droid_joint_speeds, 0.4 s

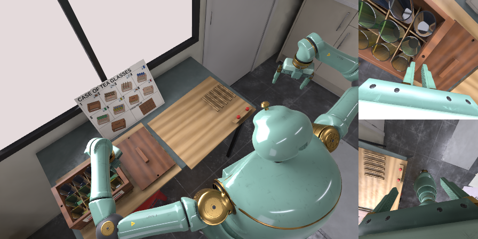R joints 141 78 -98 122 -124 147 -143, 341 -361 316, 1 0 -100, -74 -67 -1, 110. L joints 115 79 -106 95 127 -110 83, 442 497 146, -2 3 -100, 53 -85 -3, 18. Torso joints 302. Base. Camera 7 353 1066, 48 -22 -85, -48 -87 -5

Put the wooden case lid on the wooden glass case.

[0.00, 0.00, 0.00, 0.00, 0.00, 0.00, 0.00, 0.00, -0.16, -0.36, 0.10, 0.17, -0.03, 0.20, -0.23, 0.84, 0.000, 0.000, 0.000, 0.000]
